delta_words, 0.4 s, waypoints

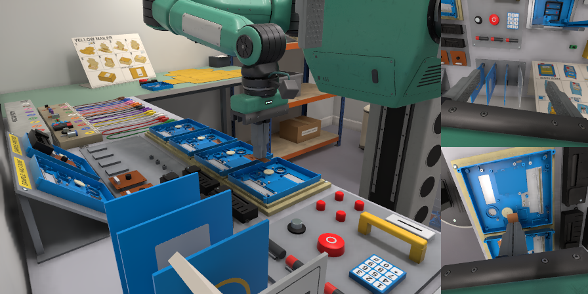R 69 252 604, 0 100 1, -82 0 -57, 0. L 107 14 245, 0 100 0, 47 0 -88, 110. Camera 307, -2 37 93, 100 5 0

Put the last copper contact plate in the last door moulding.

R right 62 down 16 near 28 ccw 1 L right 0 tipaway 0
